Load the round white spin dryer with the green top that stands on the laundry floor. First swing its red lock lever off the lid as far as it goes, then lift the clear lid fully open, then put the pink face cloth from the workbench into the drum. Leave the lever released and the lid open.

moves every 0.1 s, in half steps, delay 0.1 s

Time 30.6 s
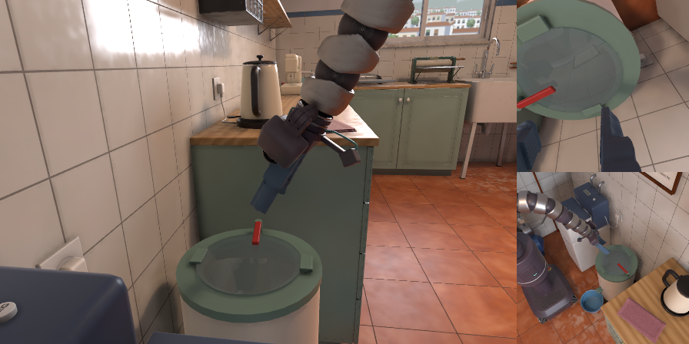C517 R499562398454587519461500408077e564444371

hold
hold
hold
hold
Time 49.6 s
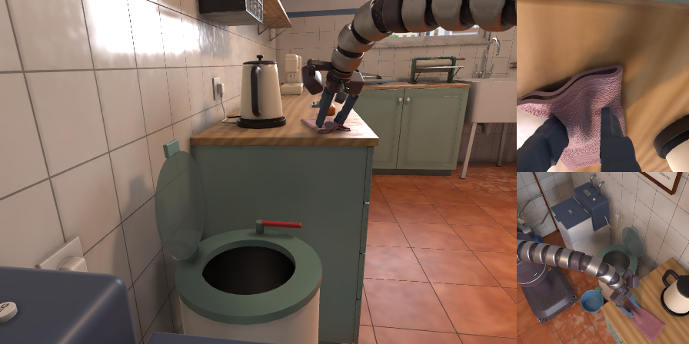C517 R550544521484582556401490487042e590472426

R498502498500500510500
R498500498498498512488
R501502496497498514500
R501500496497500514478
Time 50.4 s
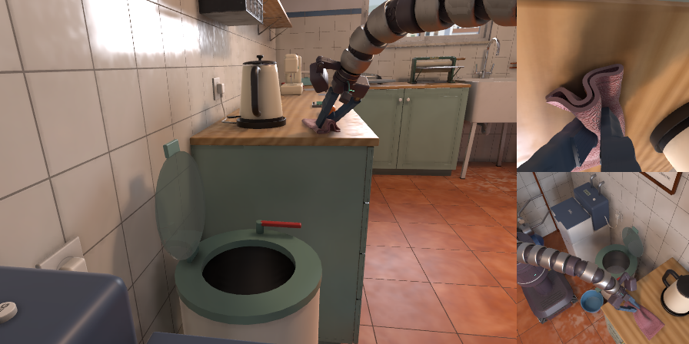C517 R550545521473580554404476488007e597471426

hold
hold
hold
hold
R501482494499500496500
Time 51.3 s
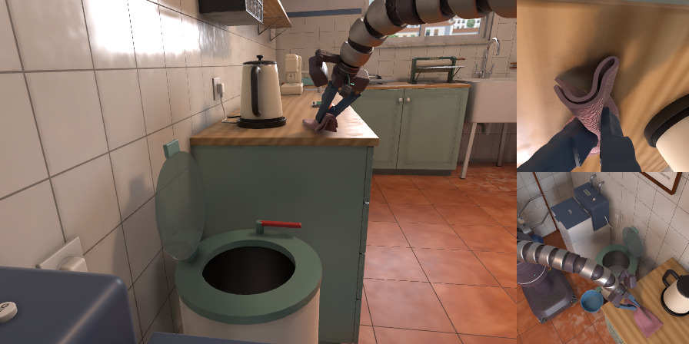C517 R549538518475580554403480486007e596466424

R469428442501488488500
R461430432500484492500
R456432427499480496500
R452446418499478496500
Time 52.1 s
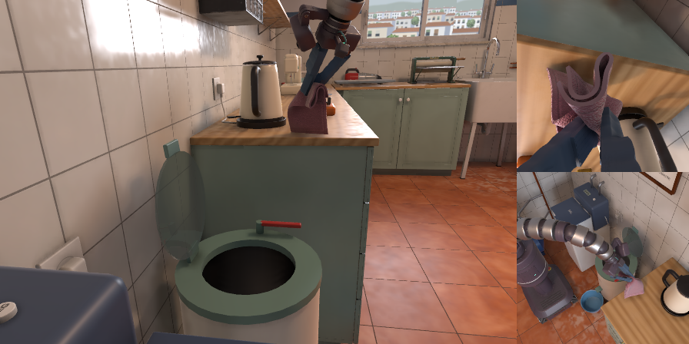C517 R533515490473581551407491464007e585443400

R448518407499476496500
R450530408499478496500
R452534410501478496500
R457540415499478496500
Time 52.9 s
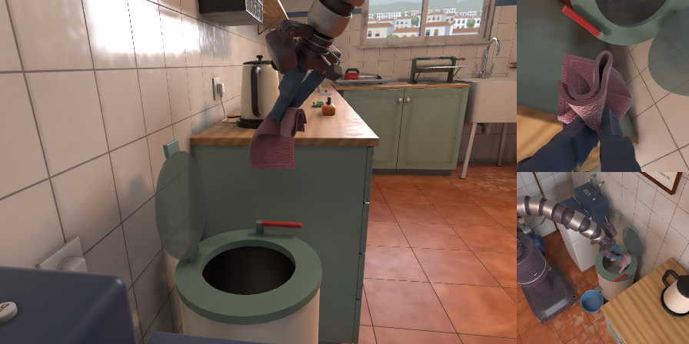C517 R511529454461583541423495437007e567442373

R457540415501478494500
R455542413501478496500
R455544413499480496500
R456540417499480496500
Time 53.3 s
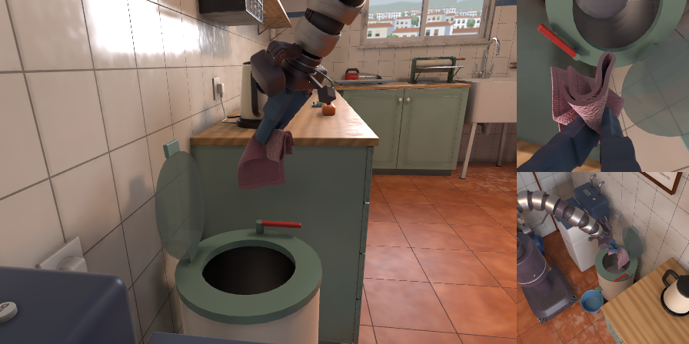C517 R501538436458584536432498426007e559446362

R459534424501480496500
R468528438500484498500
R479520455500488498500
R491508476
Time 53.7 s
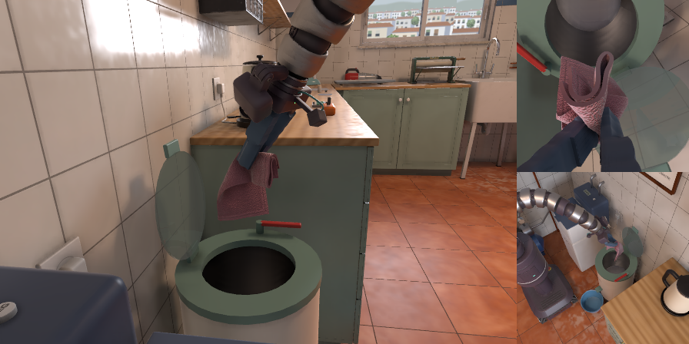C517 R492547421457585531442500418007e553451353

R498500489e494478517
Re496478520
hold
R500494498502498500500
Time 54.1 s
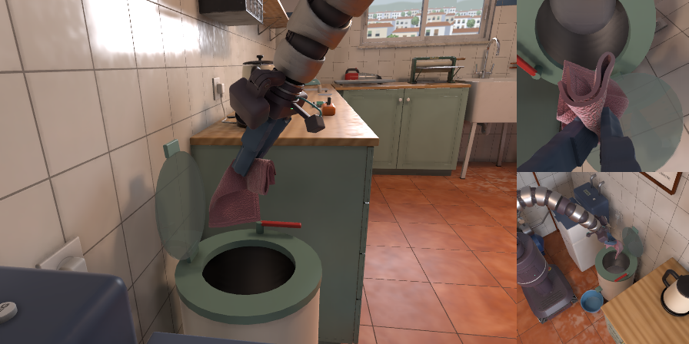C517 R491549418456585529444499417007e552449354

R500494498
hold
hold
hold
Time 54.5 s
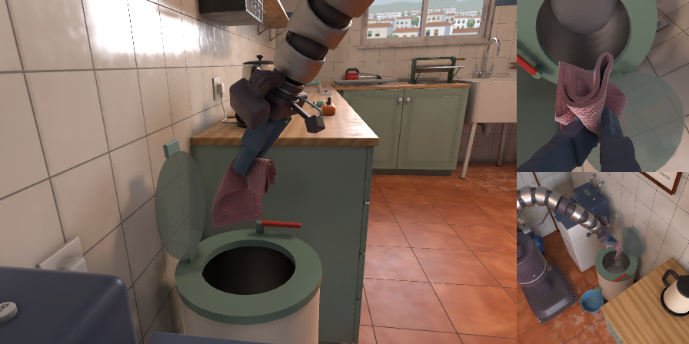C517 R491548418456585529444500417007e552449354

R505514503498498498500
R512534509497498495500
R517558518495498493500
R524574523494500491500e493536564
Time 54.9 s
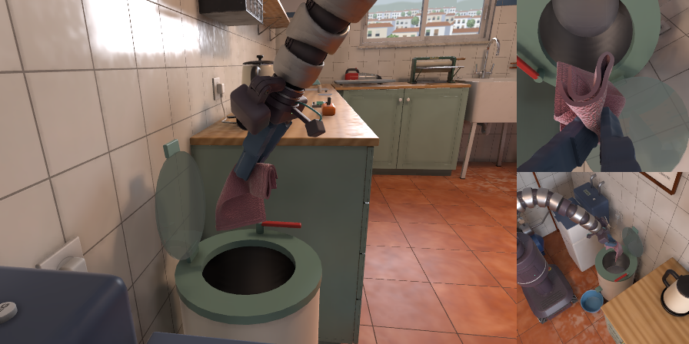C517 R492552419458586528445500417007e552452356

R527588526494498491500e494546574
R529592529494498491500
R526594524494500491500
R519590518494500491500
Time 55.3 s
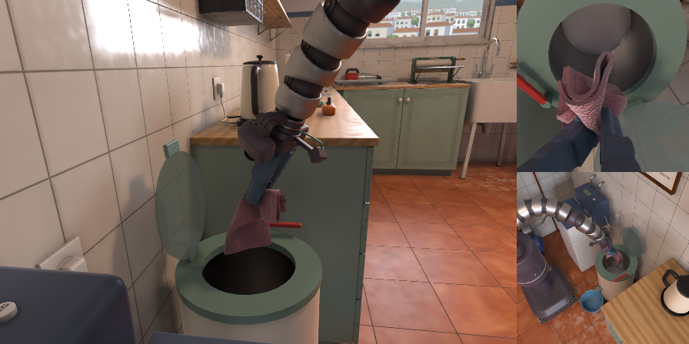C517 R497571425465590524445500417007e551461370

R512590511493498492500
R503588503495498493500
R495586495497500495500
R490584490499500496500
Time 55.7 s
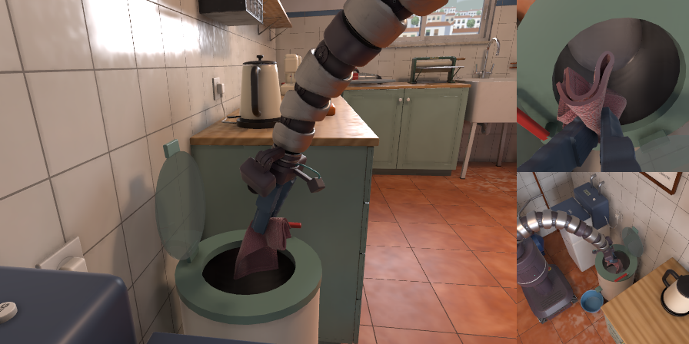C517 R499591428471594519445500416007e551476383

R485582485499498496500
R481578484499500496500
R481576484498500498500
R485578483499500496500
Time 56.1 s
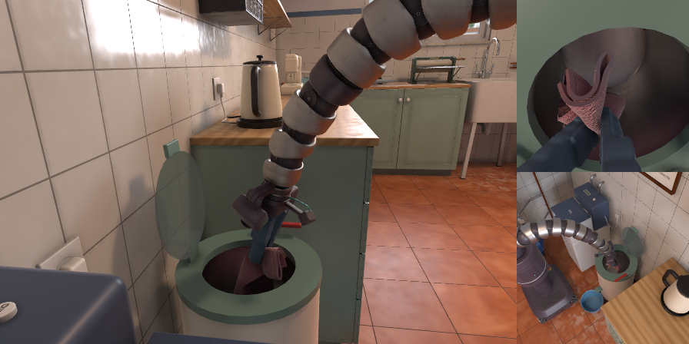C517 R495610425475595517445500417007e546491389

R483576482498498498500
R483576484498498498500
R490558488500500498500
R492540490500500498500
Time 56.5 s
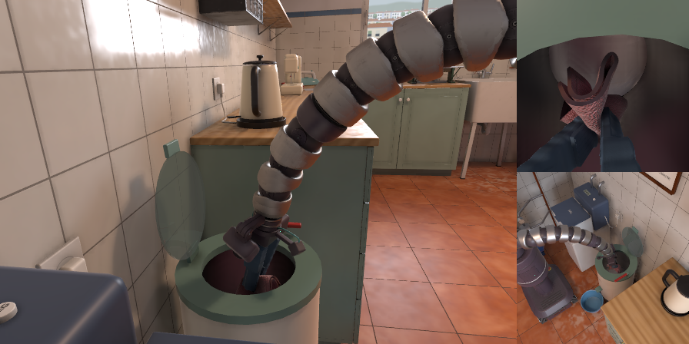C517 R491627422478597514445499416007e542507392

R497518493
R501506496
hold
hold
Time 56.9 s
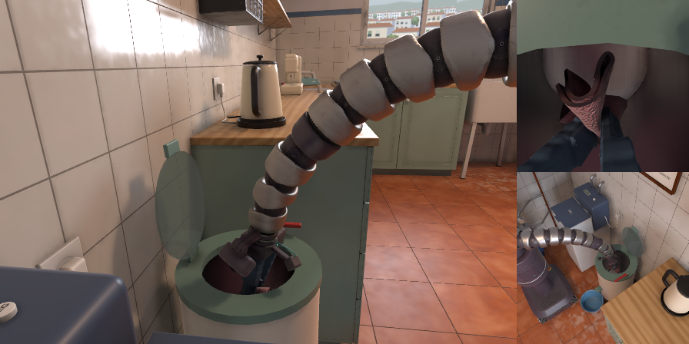C517 R490633421479597514445500417007e540513391

hold
R500496498500498500540
R500496498500498500540
R500496498500500500535
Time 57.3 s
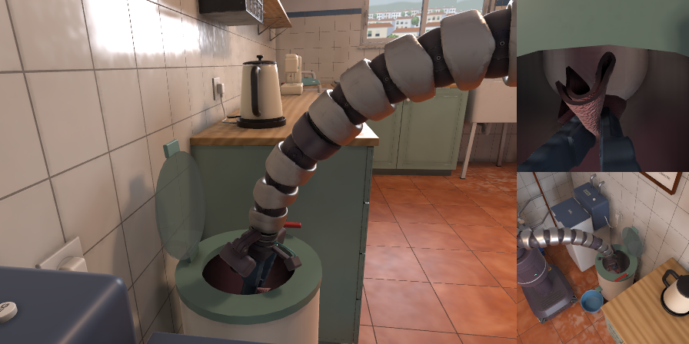C517 R490633421479597514445500417015e540513391

hold
hold
hold
R502492498
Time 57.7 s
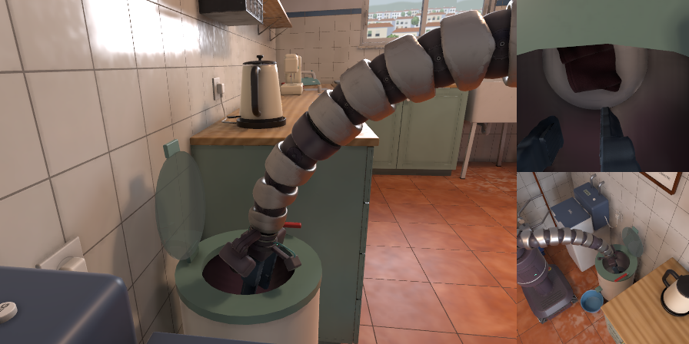C517 R490633421479597514445500417050e540513391

R502474498
R500450498
R498422500
R498400500
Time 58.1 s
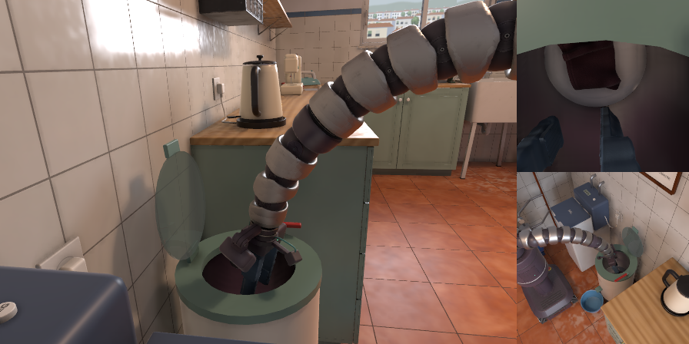C517 R490629421479597514445500417050e541508391

R500390498502498502500e505406478
R504390491501498504500
R507388485503500507500
R512386484504500509500e511402449
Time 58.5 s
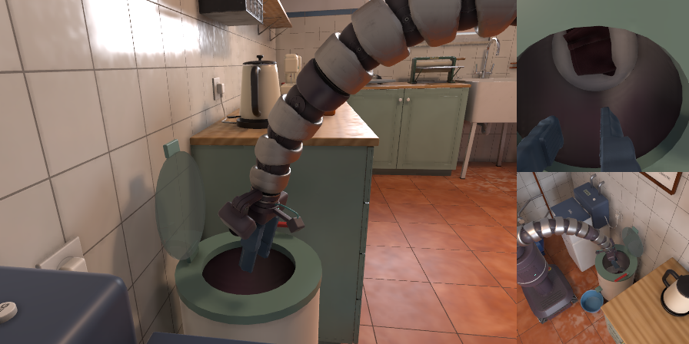C517 R491607420476596516445500416050e542488385

R518390483506498511500
R518396483508500512500
R519396486510500512500
R517400485510500510500
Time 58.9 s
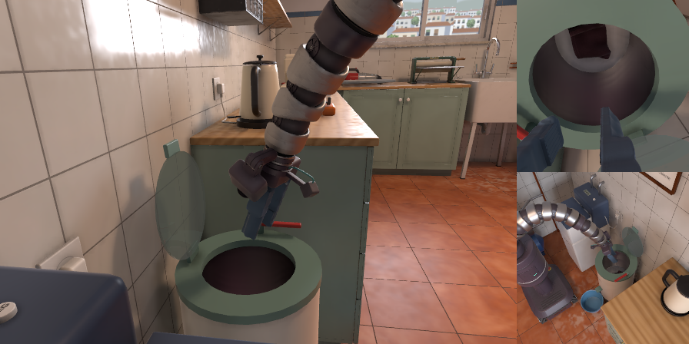C517 R494584418468592521445500417050e545467373

R515420485507500508500e527426479
R511442488505500505500e522450490
R506474493
R500486498
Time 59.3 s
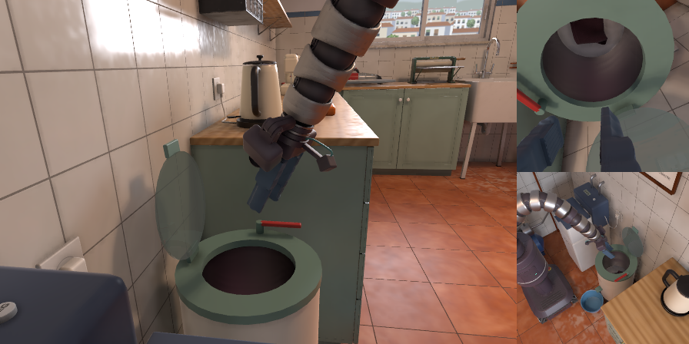C517 R498568415461588525445500416050e552451369

hold
hold
hold
R500496498
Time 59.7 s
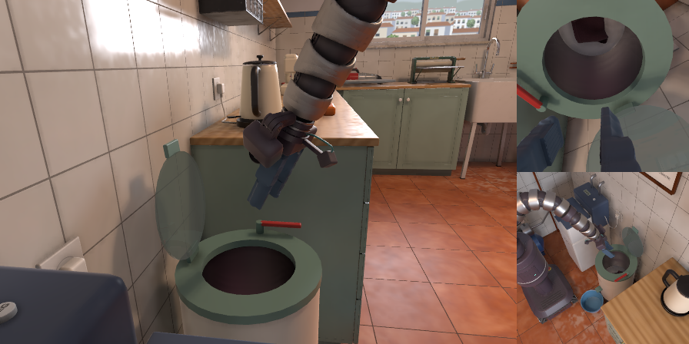C517 R498567415461589526445500416050e551451367

hold
hold
hold
hold
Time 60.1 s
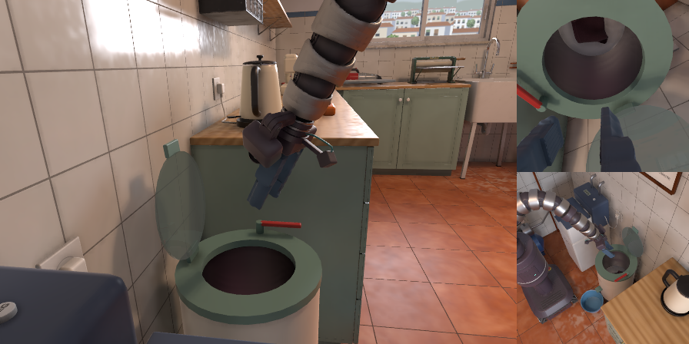C517 R498567415461589526445500416050e551451367

hold
hold
hold
hold
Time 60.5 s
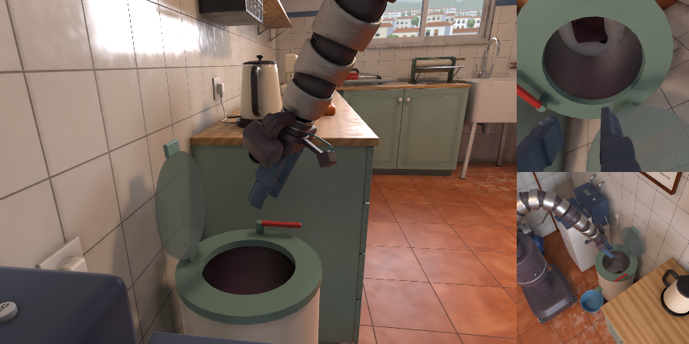C517 R498567415461589526445500416050e551451367

hold
hold
hold
hold
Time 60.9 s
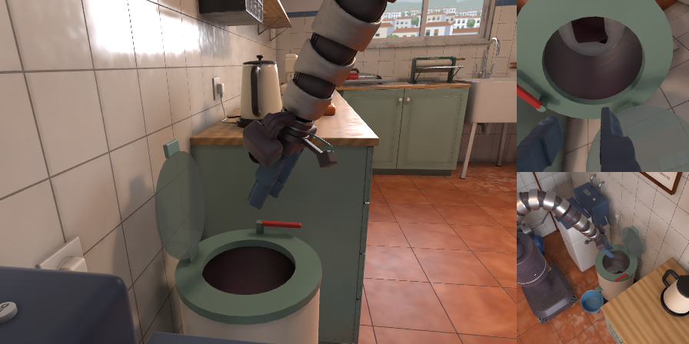C517 R498567415461589526445500416050e551451367

done
